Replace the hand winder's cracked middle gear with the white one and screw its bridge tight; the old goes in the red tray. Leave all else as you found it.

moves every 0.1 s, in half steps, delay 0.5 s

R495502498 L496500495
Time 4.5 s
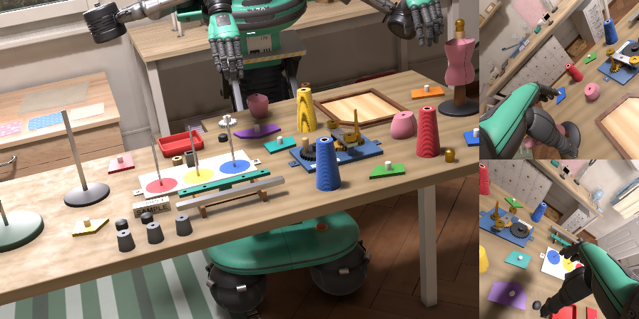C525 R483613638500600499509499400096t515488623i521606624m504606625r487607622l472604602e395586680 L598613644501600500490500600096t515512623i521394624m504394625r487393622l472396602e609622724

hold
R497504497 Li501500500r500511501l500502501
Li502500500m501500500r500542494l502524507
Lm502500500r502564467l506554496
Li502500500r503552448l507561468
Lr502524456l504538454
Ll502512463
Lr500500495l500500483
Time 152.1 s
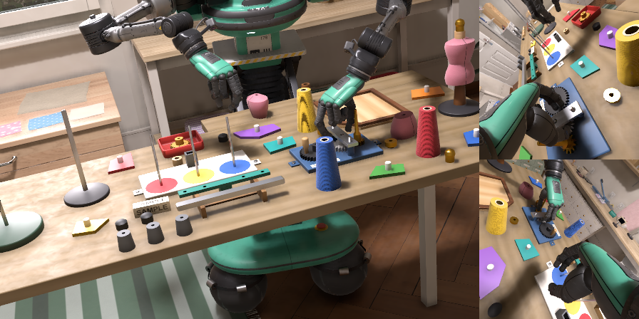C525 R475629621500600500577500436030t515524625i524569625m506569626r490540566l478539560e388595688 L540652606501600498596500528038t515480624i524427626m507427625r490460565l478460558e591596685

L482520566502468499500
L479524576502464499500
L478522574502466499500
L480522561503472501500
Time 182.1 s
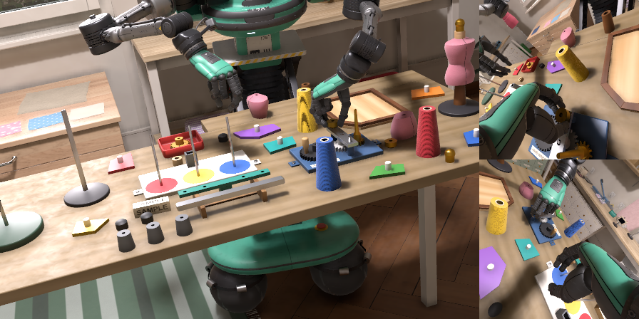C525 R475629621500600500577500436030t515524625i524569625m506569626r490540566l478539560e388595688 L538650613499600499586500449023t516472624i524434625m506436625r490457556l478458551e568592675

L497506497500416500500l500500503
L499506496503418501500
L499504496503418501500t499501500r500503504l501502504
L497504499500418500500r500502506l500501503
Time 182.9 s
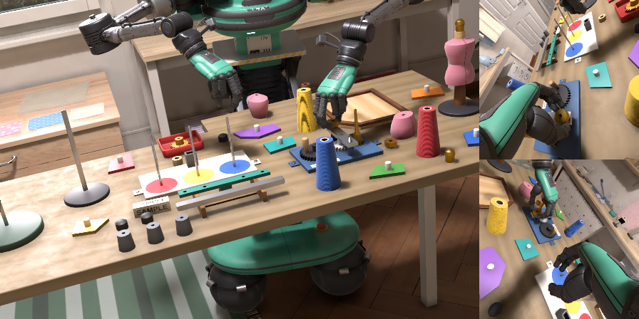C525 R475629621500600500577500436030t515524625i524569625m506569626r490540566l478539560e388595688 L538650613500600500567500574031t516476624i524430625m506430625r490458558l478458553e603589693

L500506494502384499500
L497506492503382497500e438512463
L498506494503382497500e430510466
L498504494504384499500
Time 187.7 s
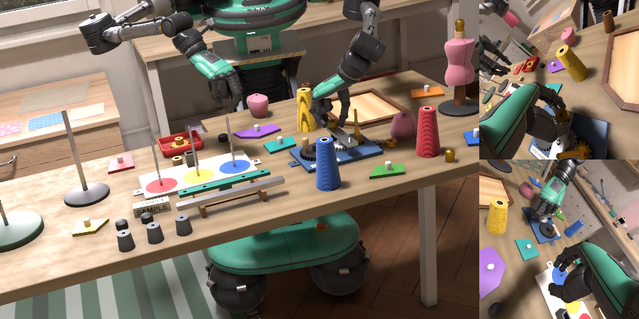C525 R475629621500600500577500436030t515524625i524569625m506569626r490540566l478539560e388595688 L538650613499600499587501450024t517474625i525434626m506435626r490457556l478458551e568593675

L495504498503416501500t499500500i499500500r500503504l501502503
L497506497502418499500r500502506l501502506
L499504498500418500500r500501503l500501503
L497504499500418500500r500500502
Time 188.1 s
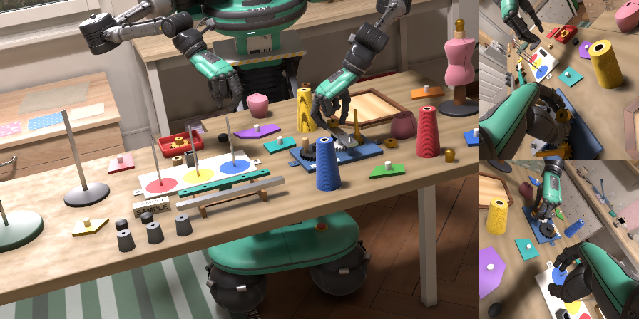C525 R475629621500600500577500436030t515524625i524569625m506569626r490540566l478539560e388595688 L538650613501600500598499518030t517476625i525431626m506431625r490457556l478458551e594594686

L497504497502412499500t499499500r500500502l500500502
L496504495502406499500
L497504492500396500500r500500502
L499504492502388499500r500500502l500500502
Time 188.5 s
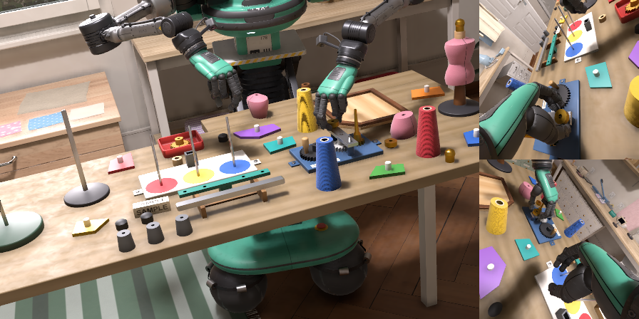C525 R475629621500600500577500436030t515524625i524569625m506569626r490540566l478539560e388595688 L538650613500600500567500574034t516478625i524429626m506430625r490460560l479460554e603590693

L500504494502384499500r500500502e449510465
L498504494503382497500r500500502l501500501
L498506494503382497500
L496506495504384499500e430516472
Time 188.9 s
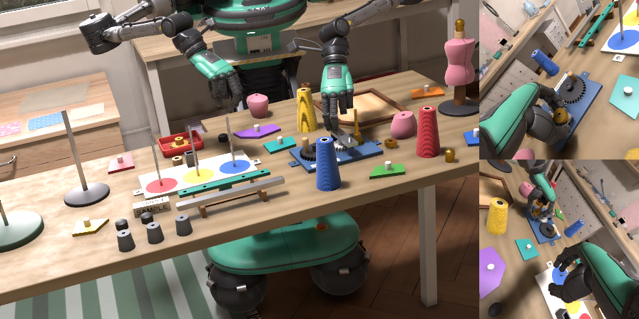C525 R475629621500600500577500436030t515524625i524569625m506569626r490540566l478539560e388595688 L538650614499600501509499600033t515477625i524429626m506429625r490460563l478460557e601590691

L496504495504416499500
hold
L499504496502492499500
hold
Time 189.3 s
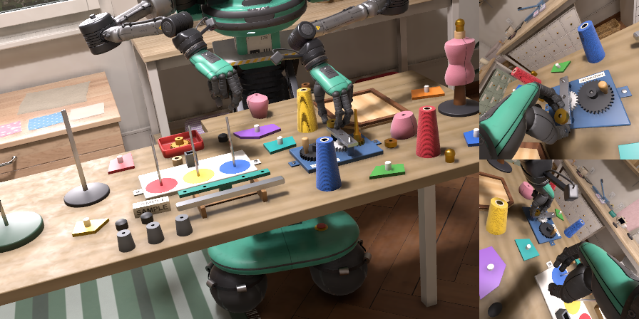C525 R475629621500600500577500436030t515524625i524569625m506569626r490540566l478539560e388595688 L538649613498600499432499573033t515477625i524429626m506429625r490460565l478460559e585593681

L497506497502500499500t500497500i500503500m500502500
L496506495t500494500i500507500m500505500
L496506495502502499500m500505500
L498504494500504500500t500495499i500503499m500502499
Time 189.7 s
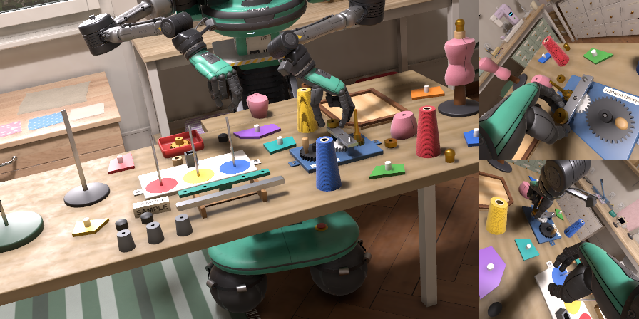C525 R474629621500600500577500436030t515524625i524569625m506569626r490540566l478539560e388595688 L538650613499600500403499523033t515477625i524429626m506429625r490460566l479460559e570596676

L497504497500504500500t501486496i499506498m500506498r500500498l500500498
L496504495500506500500t502478492i498510496m500510496r500500497
L498504494500510500500t502478492i498512496m499510496l500500497
L498502494500540500500t502477492i498512496m499511495r500500497
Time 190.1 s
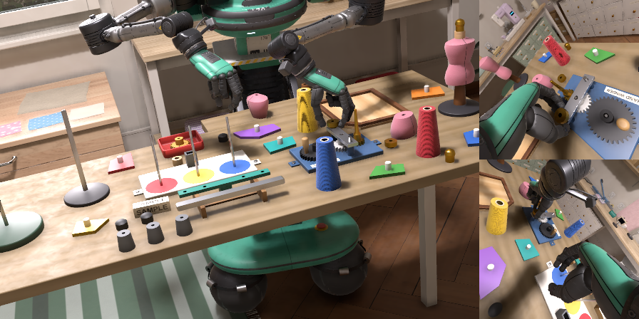C525 R475629621500600500577500436030t515524625i524569625m506569626r490540566l478539560e388595688 L538650614499600500403499523028t515474625i524432626m506431626r490460566l479460559e570596676

L499502496500582500500t502475491i498513496m499513495r500500497l501499498e607482537
L499502498498608501500t502474490i498514496m500513495l501499498
L499502498498614501500i499513496r500500497l500499498
L499502496500616500500t500476491i499512497m501511496l500500498e617478570
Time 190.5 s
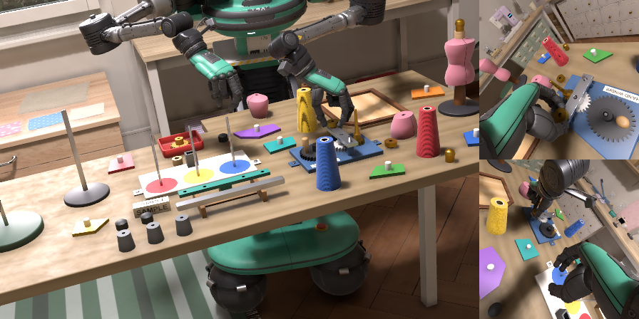C525 R475629621500600500577500436030t515524625i524569625m506569626r490540566l478539560e388595688 L538650614499600500403499526022t516470624i524434625m506433625r490460564l479460558e571596676

L499502496500616500500t499478492i499511497m501510496r500499497l500500498
L499502496498610501500t499480493i498510497m500509497l500500498
L499502496499600503500t499482494i498509497m500508497l500499498e568476558
L499502496499594503500t499485495i499507498m500507497r499499498
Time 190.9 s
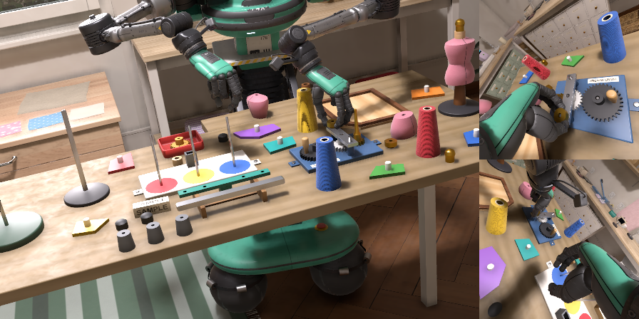C525 R475629621500600500577500436030t515524625i524569625m506569626r490540566l478539560e388595688 L538650614499600500429499570020t516470624i523435625m505434625r490460561l479460555e584594681

L498502494499586503500t499486496
L498502494499582503500r499499499
L498502494499582503500t500485495m500508497r500499499
L498500494498584501500
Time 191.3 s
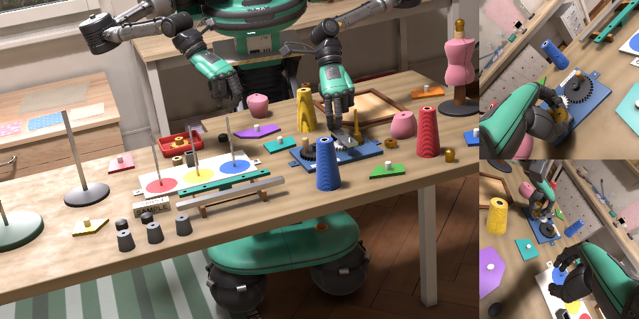C525 R475629621500600500577500436030t515524625i524569625m506569626r490540566l478539560e388595688 L538650614500600501505499600020t516470624i524435625m506434625r490459558l479459553e600591691

L497500492498586501500e485538495
L497500492500594500500t501482494i498508498m500509497r500499500
L497502492500606500500t500480493i498509497
L497502491498608501500t500479493m500510496
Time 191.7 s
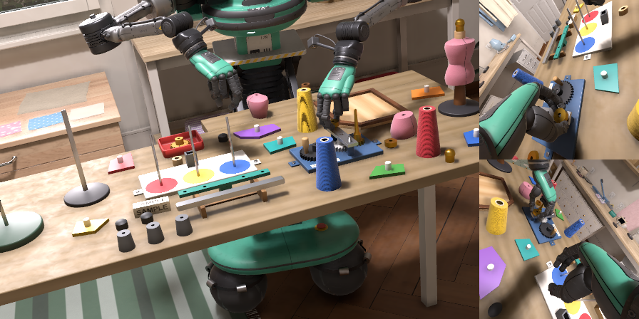C525 R475629621500600500577500436030t515524625i524569625m506569626r490540566l478539560e388595688 L538650614500600501565500576021t515470624i524435625m506433625r490458556l478458551e603589693

L496504489498602501500
L495504487498586501500e404474458
L495504487499552498500i498510497e446478479
Lt499478492i498511497m499510496e501492497
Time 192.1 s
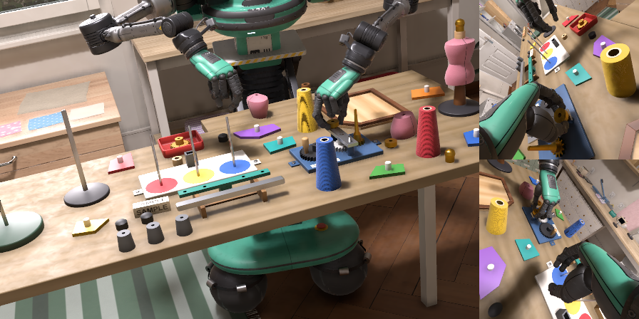C525 R475629621500600500577500436030t515524625i524569625m506569626r490540566l478539560e388595688 L539650614500600500598500522021t516471624i524435625m506434625r490457556l478458551e595595687

L495502487501504497500t498478492
hold
hold
L495502487501494497500t498485495i499508497m500507497
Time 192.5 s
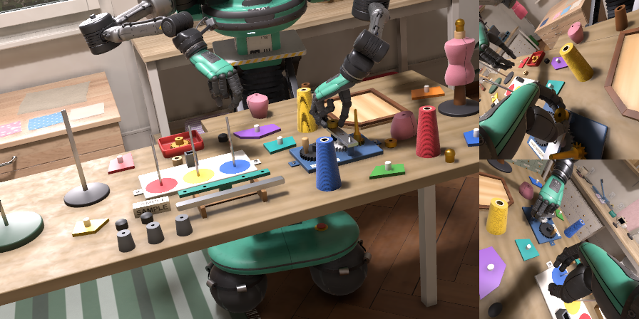C525 R475629621500600500577500436030t515524625i524569625m506569626r490540566l478539560e388595688 L539650613498600499587501451021t517470624i524435625m507434625r490457556l478458551e570593676

L496502489502482499500t499495499i500502499m500502499
L495502493502450499500t500501500i500499500m500499500
L496502495501418497500t500501500i499498500m500499500
L499502498502398499500t500501499i499498500m500498500e660506578
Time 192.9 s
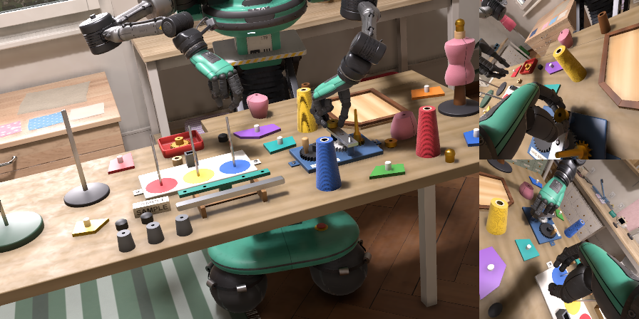C525 R475629621500600500577500436030t515524625i524569625m506569626r490540566l478539560e388595688 L539650613499600499583501444020t517470624i524435625m506434625r490457556l478458551e565592674

L499502498503388501500t501501500i500498500m500497500
L496502501503392501500t501502500i500497500m500497500
L496504501500404500500m500499500
L497506499500412500500t500502500m500499500r500501502l500501501
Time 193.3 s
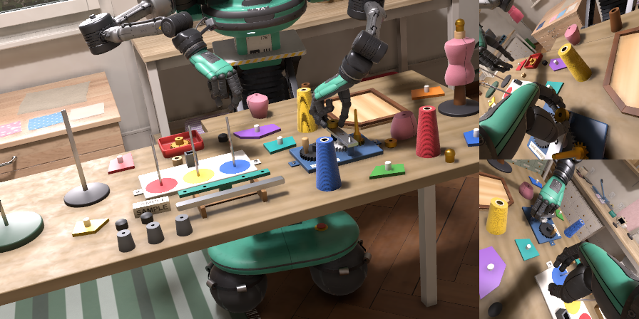C525 R475629621500600500577500436030t515524625i524569625m506569626r490540566l478539560e388595688 L538650613499600500591501459023t517472624i524434625m506434625r490457556l478458551e574594677

L497506497501416502500t499502500r500502503
L497504497503418501500t498502500r500501503l500502505
L497504497502418499500r500501506l500501504
L496504495502412499500r500501505
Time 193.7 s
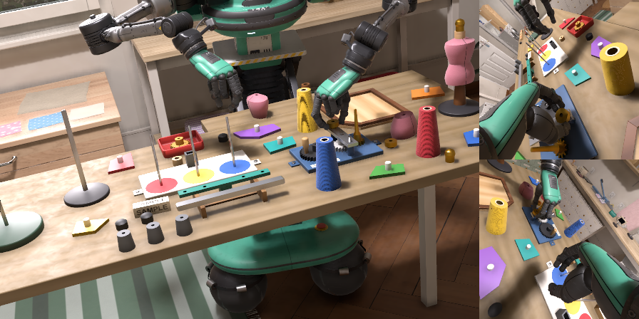C525 R475629621500600500577500436030t515524625i524569625m506569626r490540566l478539560e388595688 L538650613500600501594500535029t517475624i524431625m506431625r490457556l478458551e597594689

L496504495500406500500r500500504l501500502
L498504494502396499500r500500502
L500504494502388499500r500500502l500500502
L499504492501384497500l500500502e449510465
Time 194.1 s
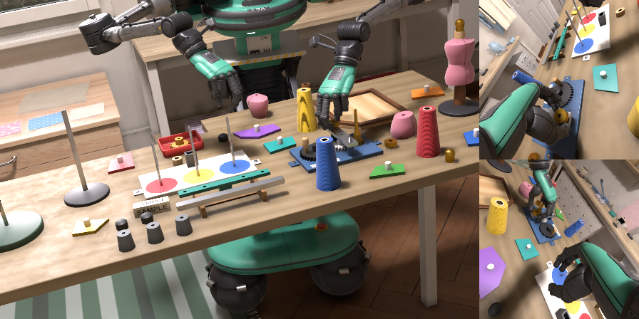C525 R475629621500600500577500436030t515524625i524569625m506569626r490540566l478539560e388595688 L538650614500600500555500584032t516476624i523430625m506430625r490458559l478460553e603590694

L498506494503382497500e438510463
L498504494504382499500r500501501
L498506494504384499500l501500501
L496506495503418497500
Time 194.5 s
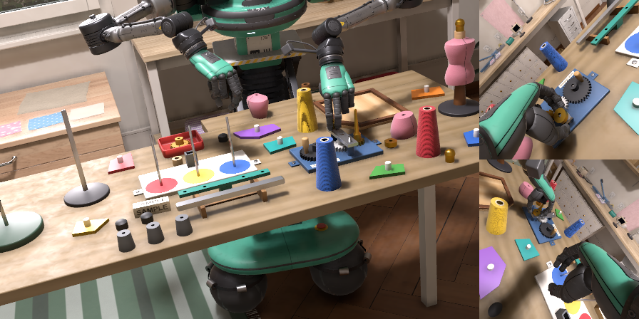C525 R475629621500600500577500436030t515524625i524569625m506569626r490540566l478539560e388595688 L538650614499600500489499599032t515477624i523430625m506430625r490459564l479460557e598592689

L497506497504464499500
hold
L499504496502498499500
hold
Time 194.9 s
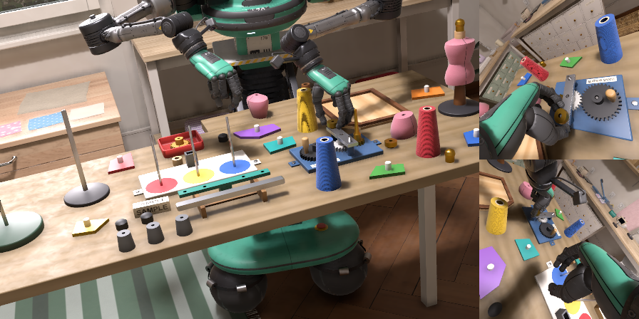C525 R475629621500600500577500436030t515524625i524569625m506569626r490540566l478539560e388595688 L538650613498600499418499557032t515477624i523430625m506430625r490459566l478460559e580596679

hold
L496504495t500496500i500504500m500504500
L496504495500502500500
L496504495500504500500t500496500i500504500
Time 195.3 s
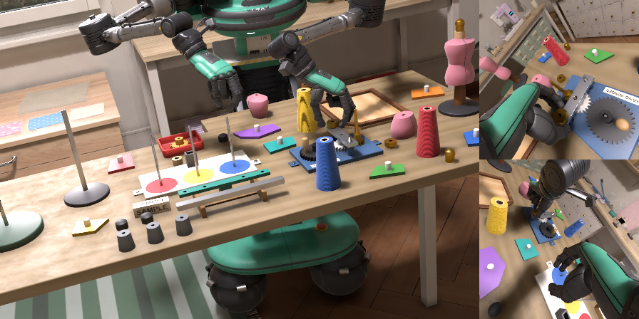C525 R475629621500600500577500436030t515524625i524569625m506569626r490540566l478539560e388595688 L538650613499600500403499523032t515477624i523430625m506430625r490460566l479460559e570598676

L496504495500504500500t500497500i500501500m500499500
L496504495502506499500t500497499i500502499m500502499e543492512
L496504495502510499500t501487497i499507498m500507498r500500498l500500498
L498504494500540500500t502478493i499512497m500512496r500500497
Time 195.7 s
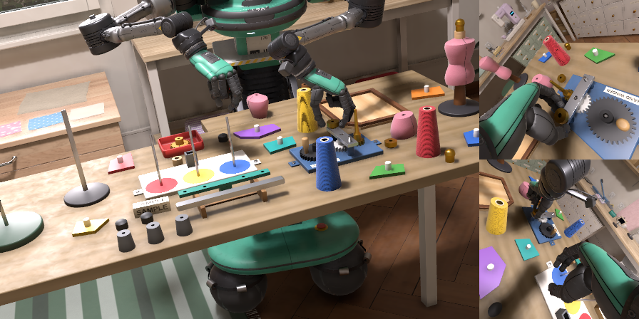C525 R475629621500600500577500436030t515524625i524569625m506569626r490540566l478539560e388595688 L538650614499600500403499523031t515476624i523430625m506430625r490460566l479460559e570598676

L499504496498582501500t502476491i498513496m500512495r500500497l500500497
L499504496498608501500t502475491i498513496m500514495r500500497e628478553
L499504496500616500500t502472489i498514496m499514495r500500497l501499498
L499502496500616500500r500500497l501499498
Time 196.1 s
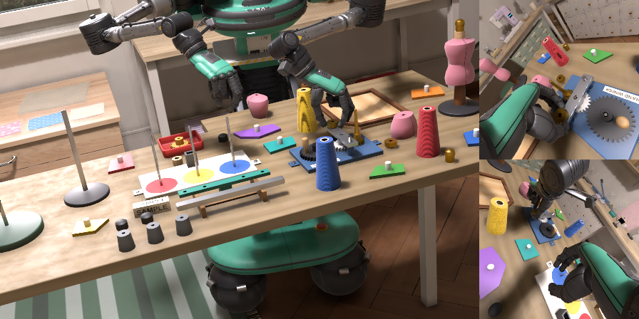C525 R475629621500600500577500436030t515524625i524569625m506569626r490540566l478539560e388595688 L538650614500600500404500527025t516472624i524433625m506432625r490460566l479460559e571597676

L497504497500616500500r500500497l500499498e608482573
L499504496499610503500t501474490i498513496r500500497l500500498
L499504496499600503500t501477491i498512496m501512495l500500498e567476556
L499502496499592503500t501480493i498510497m501510496r500499498l500499498
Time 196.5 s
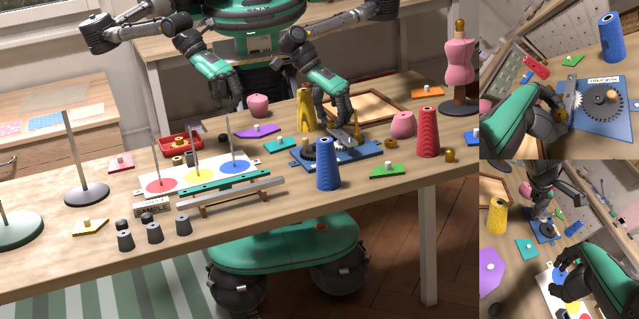C525 R475629621500600500577500436030t515524625i524569625m506569626r490540566l478539560e388595688 L538650614500600500429500570021t516470624i523435625m506434624r490460563l479460556e584595681

L498502494499586503500t501481494i498509497l500499498
L496502495498582501500t500482495m501509497r500499499
L498502494498582501500t500483495i499508498r499499499
L498502494500584500500
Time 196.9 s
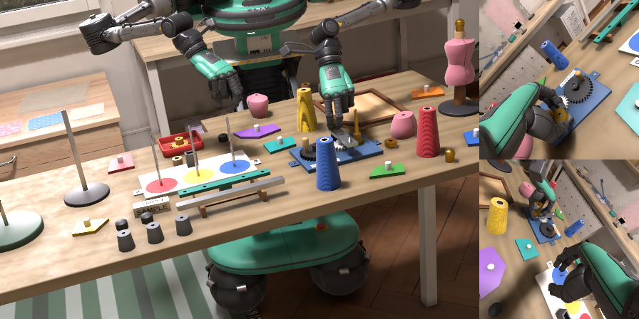C525 R475629621500600500577500436030t515524625i524569625m506569626r490540566l478539560e388595688 L538650614500600501506499600020t516470624i524435625m505435625r490460559l479459554e600592691

L498502494498586501500r500499499
L498504494498594501500t500483495m500508497r500498499
L497504492500606500500t500484495i499507498
L497504492500608500500
